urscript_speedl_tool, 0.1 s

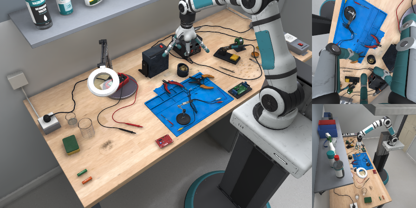R 142 872 1138, 0 100 0, -14 1 99, 49, tips 0 -33 135, 113 -36 129, 19 26 133, -19 26 133, -113 -36 129. Camera 2098, 0 75 66, 100 1 0

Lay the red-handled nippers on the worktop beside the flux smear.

speedl(in_tool([0.067, 0.038, 0.114, 0.01, -0.03, -1.24]), a=5)
rq_move(186)
set_thumb([0.000, 0.027, -0.010])
set_index([-0.036, 0.011, 0.027])
set_middle([-0.020, -0.031, -0.011])
set_ring([0.020, -0.030, -0.011])
set_little([0.036, 0.011, 0.027])
